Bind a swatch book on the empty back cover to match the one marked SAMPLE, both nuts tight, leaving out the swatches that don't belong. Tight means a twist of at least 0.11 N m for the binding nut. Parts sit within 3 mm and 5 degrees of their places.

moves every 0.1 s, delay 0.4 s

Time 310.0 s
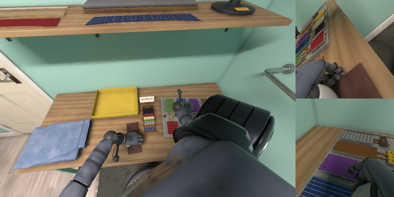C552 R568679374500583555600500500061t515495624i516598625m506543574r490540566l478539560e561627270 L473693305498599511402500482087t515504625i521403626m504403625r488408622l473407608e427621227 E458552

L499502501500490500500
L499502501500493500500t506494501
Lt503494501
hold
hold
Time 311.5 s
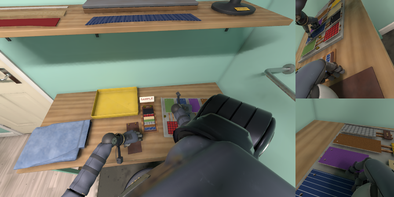C552 R568690376501583555600500499061t515495624i516598625m506543574r490540566l478539560e557628274 L472685305496599510409501459096t515511623i521395624m504395625r488395622l473399604e424623220 E458552

R490474493500499500500t501524500i501476500m500500498r500501498l501500498e513497492 L449484479505488491500
R478470486t502538496i503463496m500500497r500500497e513496488 L448484478505488491500
R466476478500498500500t502542494i503460494m500500497r500500497l501501497e509496487 L448484478505488491500
R458485473500498500500t502543494i503459493m500500497r500500497e506497488 L448485478505488491500
R455490471500498500500t502542494m500500497r500500497l501500498e506498491 L448485479506488492500
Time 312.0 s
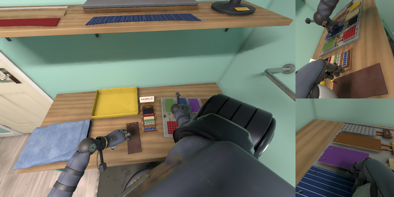C552 R568689376501583555600500499052t515501624i515592625m506543574r490540566l478539560e557628273 L455668298504599516416513447096t515512623i521394624m504394625r487393622l472396602e411621204 E458552

R455491471500498500500t503540494i504460494m500500497r500500497l500500498e501500492 L448485479506488492500
R455491471500497500500i504461494m500500497r500500497l500500498e500500496 L449485479505488491500
R455491470e494502495 L449485478505488491500
R455492470500498500500t502538495i502462495m500500497r500501497l500501498e486504491 L450486479505488492500
R454494471500497500500t502536496i503464496m500500497l500501498e479505488 L453487480504489493500
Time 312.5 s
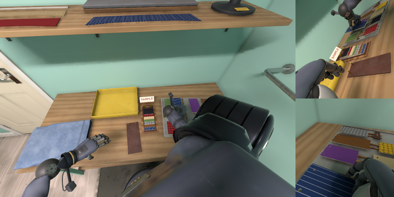C552 R550678365499583555600500502050t515502625i514590625m506543569r490540562l479540556e563626268 L428659288515595528433531432096t515512623i521394624m504394625r487393622l472396602e402614181 E458552

R454496471500497500500t502534496i503465496l500501498e476505488 L463490485503491494500
R454497471500498500500i503466496m500501498r500501499l500501498e475505489 L476493490503494496500
R454499471500498501500i502465496e474505489 L489497496
R455500471499497501500m500501499r500502499e473504489 L497499499
R454500470e473503491
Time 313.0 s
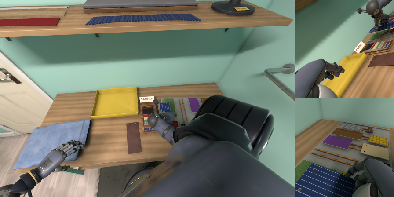C552 R526673349497583555600500506050t516503625i515591625m506543565r490541557l478541553e557628263 L402651277521589541454546424096t515512623i521394624m504394625r487393622l472396602e400607166 E458552

R454500470500498500500e478502503
R454501471500497500500e481503511
R455503471500497500500e480503516
R456508471500497500500e477503520
R457513472e474502521
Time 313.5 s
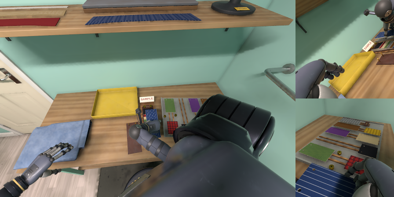C552 R501672333494584555599500510050t516503624i516591625m506545563r490543556l478542551e543630257 L395649274522587544460550423096t515512623i521394624m504394625r487393622l472396602e400606164 E458552

R459518473499498500500e471500521
R462521475e470498518
R473519482499499500500e476497513
R484514489e484498503
R493507495499499501500e493499498
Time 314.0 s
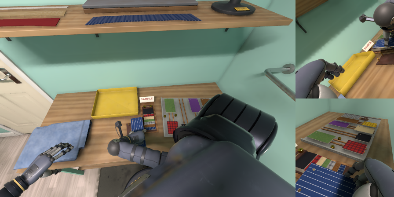C552 R477675317492583555599500515050t516503624i516591625m506545563r490543556l478542551e531631266 L396649274522587544460550423096t515512623i521394624m504394625r487393622l472396602e400606164 E458552

hold
hold
R500501500t503534496i501465496
hold
hold
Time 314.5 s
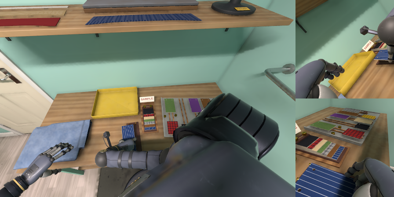C552 R464683309491583555599499516050t516503624i516591625m506545563r490543556l478542551e520630270 L396649274522587544460550423096t515512623i521394624m504394625r487393622l472396602e400606164 E458552

hold
hold
hold
Rt500533497i503467497
hold
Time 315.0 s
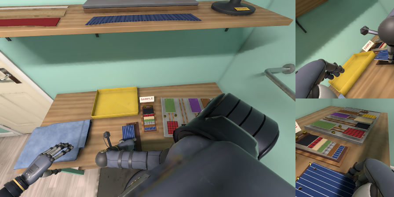C552 R464683309491583555599500517050t517502625i514591625m506545563r490543556l478542551e520630270 L396649274522587544460550423096t515512623i521394624m504394625r487393622l472396602e400606164 E458552

hold
Rt500534496i504466496
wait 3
Rt499533496
hold
hold
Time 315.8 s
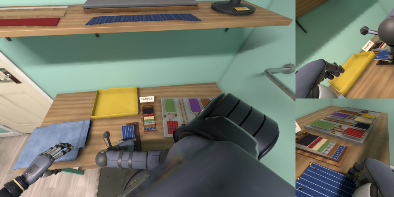C552 R464683309491583555599500517050t517503624i514591625m506545563r490543556l478542551e520630270 L396649274522587544460550423096t515512623i521394624m504394625r487393622l472396602e400606164 E458552

hold
Rt502532497i503468497
Rt502531497i503469497
Rt502530498i503470498
hold
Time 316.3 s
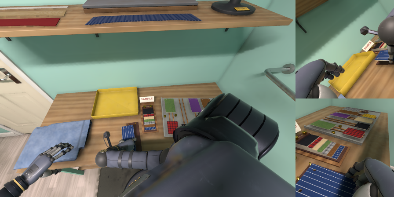C552 R464683309491583555599500517051t514502624i514591625m506545563r490543556l478542551e520630270 L396649274522587544460550423096t515512623i521394624m504394625r487393622l472396602e400606164 E458552

hold
Rt502531498i501468497
Rt503533497i501467496
Rt504535497i502465496
Rt504539495i503462495
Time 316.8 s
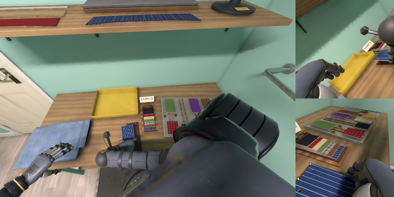C552 R464683309491583555599500517051t514502624i516591625m506545563r490543556l478542551e520630270 L396649274522587544460550423096t515512623i521394624m504394625r487393622l472396602e400606164 E458552

hold
Rt502540495i503461494
Rt502539495i503462494
hold
hold
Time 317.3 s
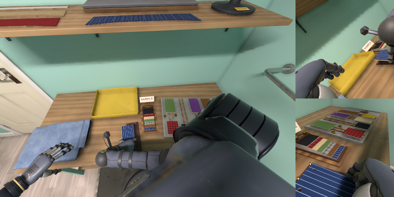C552 R464683309491583555599500517051t516502624i515590625m506545563r490543556l478542551e520630270 L396649274522587544460550423096t515512623i521394624m504394625r487393622l472396602e400606164 E458552

hold
Rt502538495i504463495
Rt501537496i503464496
hold
Rt501536496i503465496
Rt501538495i504463495
Rt501539495i504462494
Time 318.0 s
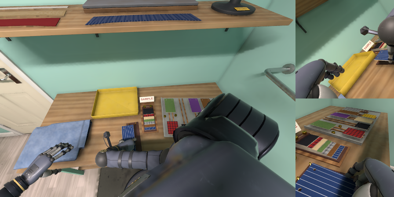C552 R464683309491583555599500517051t516502624i515590625m506545563r490543556l478542551e520630270 L396649274522587544460550423096t515512623i521394624m504394625r487393622l472396602e400606164 E458552

hold
hold
hold
Rt502537495i504464495
hold
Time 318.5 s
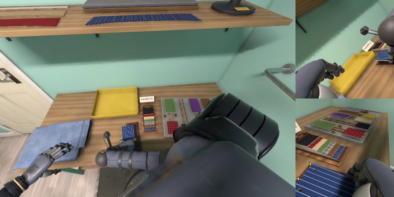C552 R464683309491583555599500517051t515502624i514590625m506545563r490543556l478542551e520630270 L396649274522587544460550423096t515512623i521394624m504394625r487393622l472396602e400606164 E458552

hold
Rt502536496i503465495
Rt502534497i503466496
Ri503467496
Rt501533497
Rt502534497i502467496
hold
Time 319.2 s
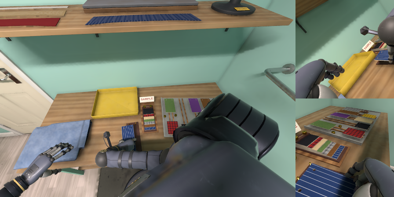C552 R464683309491583555599500517051t515502624i515590625m506545563r490543556l478542551e520630270 L396649274522587544460550423096t515512623i521394624m504394625r487393622l472396602e400606164 E458552

hold
Rt503535496i502466496
hold
hold
hold
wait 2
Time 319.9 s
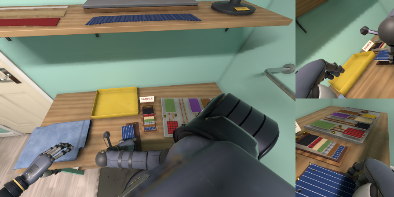C552 R464683309491583555599500517051t515502624i516590625m506545563r490543556l478542551e520630270 L396649274522587544460550423096t515512623i521394624m504394625r487393622l472396602e400606164 E458552

hold
Rt502534497i501467496
hold
hold
hold
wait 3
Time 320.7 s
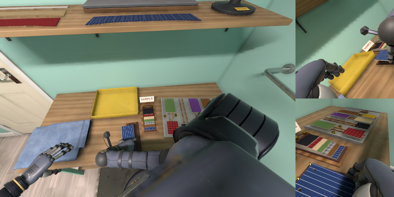C552 R464683309491583555599500517051t516502624i514590625m506545563r490543556l478542551e520630270 L396649274522587544460550423096t515512623i521394624m504394625r487393622l472396602e400606164 E458552

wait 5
Rt500534497i504467497
hold
hold
Rt501536496i503465496
Rt502538496i504464495
hold
hold
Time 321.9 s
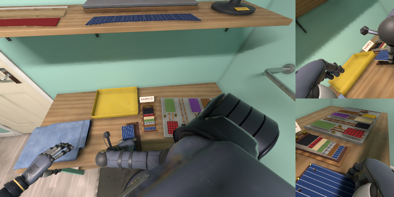C552 R464683309491583555599500517051t515502624i515590625m506545563r490543556l478542551e520630270 L396649274522587544460550423096t515512623i521394624m504394625r487393622l472396602e400606164 E458552

hold
hold
Rt504538495i501463494
hold
Rt505538495
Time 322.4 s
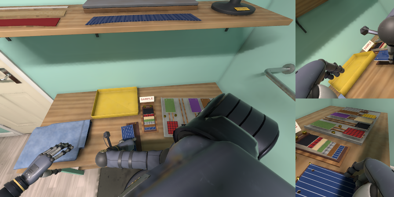C552 R464683309491583555599500517050t514502624i517590626m506545563r490543556l478542551e520630270 L396649274522587544460550423096t515512623i521394624m504394625r487393622l472396602e400606164 E458552

Rt504537496i501464495
hold
Rt502536496i502466496
hold
hold
hold
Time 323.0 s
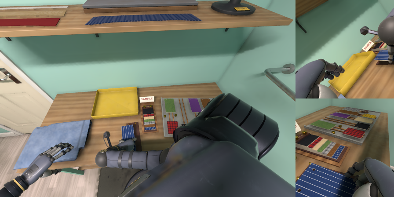C552 R464683309491583555599500517051t516502624i515590625m506545563r490543556l478542551e520630270 L396649274522587544460550423096t515512623i521394624m504394625r487393622l472396602e400606164 E458552

hold
hold
hold
hold
Rt501535496
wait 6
Rt500535496i503467496
hold
hold
hold
hold
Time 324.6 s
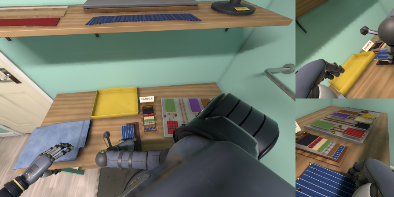C552 R464683309491583555599500517051t517502624i515590625m506545563r490543556l478542551e520630270 L396649274522587544460550423096t515512623i521394624m504394625r487393622l472396602e400606164 E458552

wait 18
Rt502534497
hold
hold
hold
Rt503538495i503465495
Rt503540495i503463495
hold
Rt503538495i503464495
hold
hold
Rt502537496i502465495
hold
Rt502535496i502467496
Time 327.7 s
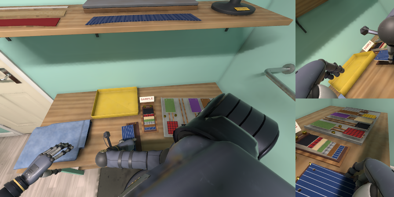C552 R464683309491583555599500517051t516502624i515590625m506545563r490543556l478542551e520630270 L396649274522587544460550423096t515512623i521394624m504394625r487393622l472396602e400606164 E458552

hold
hold
hold
Rt502534497
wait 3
Rt501538495i503465495
Rt501540495i503463495
Rt501539495
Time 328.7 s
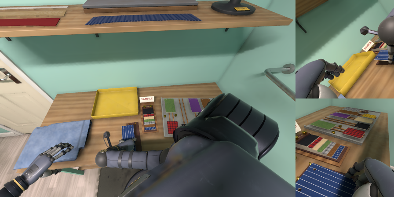C552 R464683309491583555599500517051t516502624i515590625m506545563r490543556l478542551e520630270 L396649274522587544460550423096t515512623i521394624m504394625r487393622l472396602e400606164 E458552

Rt501537495i503464495
Ri504465496
Rt501536496i504466496
hold
Rt501535497i502467496
Rt502534497
hold
Rt502535496
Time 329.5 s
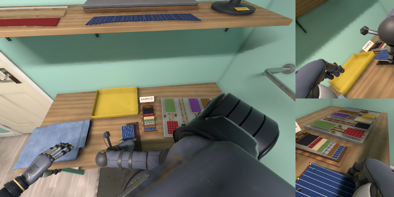C552 R464683309491583555599500517051t515502624i515590625m506545563r490543556l478542551e520630270 L396649274522587544460550423096t515512623i521394624m504394625r487393622l472396602e400606164 E458552

Rt503536496i503466496
hold
hold
hold
hold
hold
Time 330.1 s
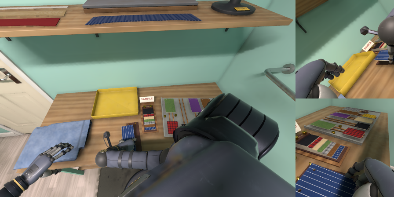C552 R464683309491583555599500517051t515502624i515590625m506545563r490543556l478542551e520630270 L396649274522587544460550423096t515512623i521394624m504394625r487393622l472396602e400606164 E458552

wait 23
Rt504536496i502467496
hold
hold
hold
Rt501535496i502467496
hold
hold
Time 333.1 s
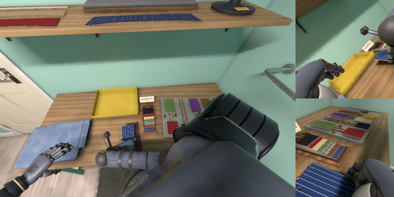C552 R464683309491583555599500517051t517502624i515590625m506545563r490543556l478542551e520630270 L396649274522587544460550423096t515512623i521394624m504394625r487393622l472396602e400606164 E458552

Rt500534497i502468497
hold
hold
R502500503499500500500
R504500507497500499500t500536496i505466496e503500510
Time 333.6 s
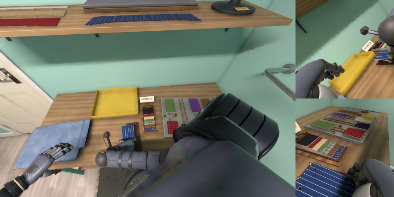C552 R464683309491583555599500517051t518502624i514590625m506545563r490543556l478542551e520630270 L396649274522587544460550423096t515512623i521394624m504394625r487393622l472396602e400606164 E458552

R507500513494501499500e505500518
R509501519492501499500
R510501522492501498500e505500510
R510501520492501498500e503500503
R508500515494501499500e501501499
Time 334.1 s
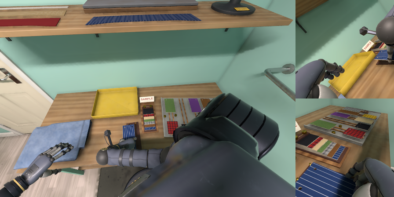C552 R465684310491585552599500517051t517502624i514590625m506545563r490543556l478542551e521630272 L396649274522587544460550423096t515512623i521394624m504394625r487393622l472396602e400606164 E458552

R505501509496501499500e500501498
R502502504e499500499
R500503502e499499499
R500503500
R500504500
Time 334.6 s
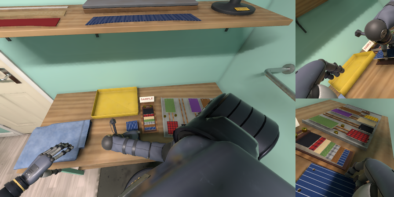C552 R470684320494591540599500515051t516502624i516590625m506545563r490543556l478542551e523630276 L396649274522587544460550423096t515512623i521394624m504394625r487393622l472396602e400606164 E458552

R500504499
R500505500
R500505500
R500505500e501500506
hold
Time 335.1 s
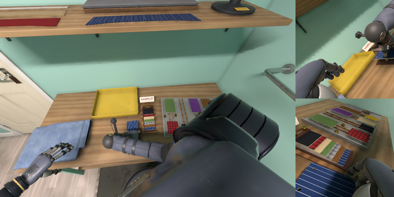C552 R470686320495592540599499514051t516502624i516590625m506545563r490543556l478542551e522630276 L396649274522587544460550423096t515512623i521394624m504394625r487393622l472396602e400606164 E458552

hold
hold
hold
hold
Rt504536497
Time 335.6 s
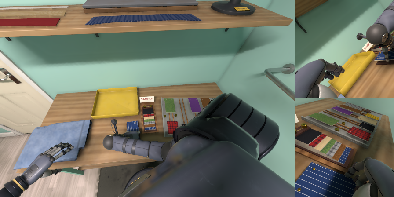C552 R470688320495592540599499514051t515502624i516590625m506545563r490543556l478542551e522630277 L396649274522587544460550423096t515512623i521394624m504394625r487393622l472396602e400606164 E458552

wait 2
Rt503539495i502463495
Rt503543493i502460493
Ri502459493
hold
Ri505459493
hold
